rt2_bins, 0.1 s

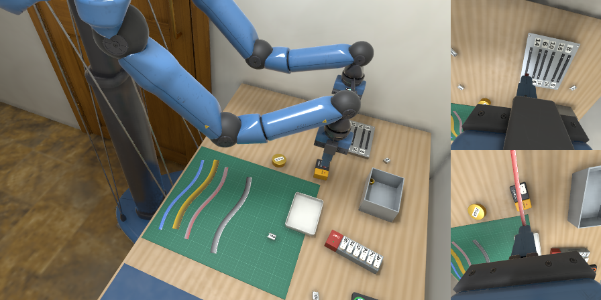R 590 -87 122, 0 0 -100, 98 -17 0, 0. L 634 168 121, 0 0 -100, 99 -17 0, 0. Base. Camera 445 -800 907, -16 65 -74, 97 23 0

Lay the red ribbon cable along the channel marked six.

0 128 128 121 128 128 128 255 128 128 121 128 128 128 255 128 128 128
